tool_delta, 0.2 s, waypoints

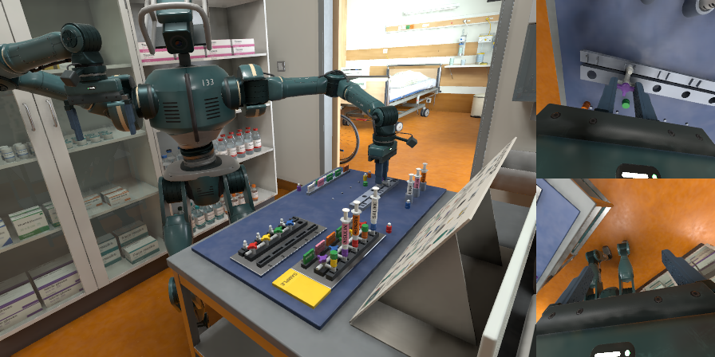R -405 153 755, 0 100 0, -97 0 -23, 110. L 350 419 983, 0 100 0, -68 1 -73, 27. Base. Camera 465, -3 37 93, 100 7 0

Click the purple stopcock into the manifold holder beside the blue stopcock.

R500500500 L499501484500500502473 B501500500
